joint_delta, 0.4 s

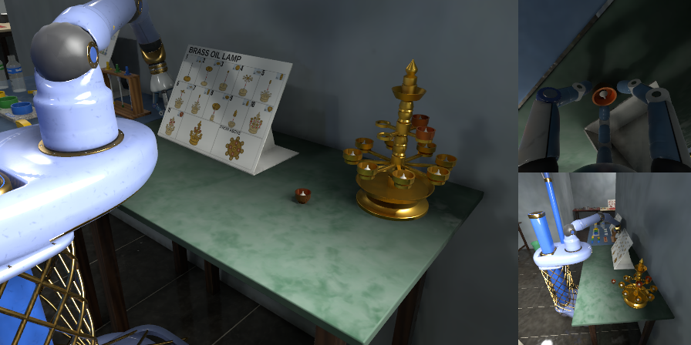R joints -34 74 9 48 -23 65 122, 578 325 26, 7 -22 -97, 26 -94 23, 42, tips 0 -29 146, 25 15 146, -25 14 147. Torso joints 588. Base. Camera -359 -763 500, 71 55 -44, 61 -79 0

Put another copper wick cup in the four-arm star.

R500500500500500500500487t500507500i493496500m506497500
